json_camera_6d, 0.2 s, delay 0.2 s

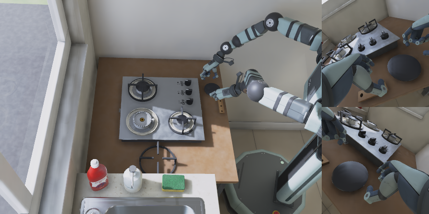R 273 -155 1852, 2 85 52, -98 13 -18, 29, tips 13 11 90, 13 68 91, 6 37 62, -9 34 55. L 307 -62 1764, -13 22 97, 98 -13 17, 29, tips 13 -11 91, 13 -68 92, 5 -37 62, -8 -34 56. Base. Camera 1429, 6 -58 -81
{"right": {"position": [0.273, -0.155, 1.852], "rotation": [0.221, 0.507, -0.833, -0.975, 0.132, -0.178], "gripper": 0.029, "thumb": [0.013, 0.011, 0.090], "index": [0.013, 0.068, 0.091], "middle": [0.006, 0.037, 0.062], "ring": [-0.009, 0.034, 0.055]}, "left": {"position": [0.307, -0.062, 1.764], "rotation": [-0.166, -0.966, 0.197, 0.977, -0.134, 0.165], "gripper": 0.029, "thumb": [0.013, -0.011, 0.091], "index": [0.013, -0.068, 0.092], "middle": [0.005, -0.037, 0.062], "ring": [-0.008, -0.034, 0.056]}, "base": [0.000, 0.000, 0.000]}

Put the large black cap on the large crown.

{"right": {"position": [0.274, -0.155, 1.852], "rotation": [0.222, 0.508, -0.832, -0.975, 0.132, -0.180], "gripper": 0.029, "thumb": [0.013, 0.011, 0.090], "index": [0.013, 0.068, 0.091], "middle": [0.005, 0.037, 0.062], "ring": [-0.009, 0.034, 0.055]}, "left": {"position": [0.305, -0.073, 1.794], "rotation": [-0.162, -0.967, 0.196, 0.977, -0.130, 0.167], "gripper": 0.029, "thumb": [0.013, -0.011, 0.091], "index": [0.013, -0.068, 0.092], "middle": [0.005, -0.037, 0.061], "ring": [-0.008, -0.034, 0.055]}, "base": [0.000, 0.000, 0.000]}
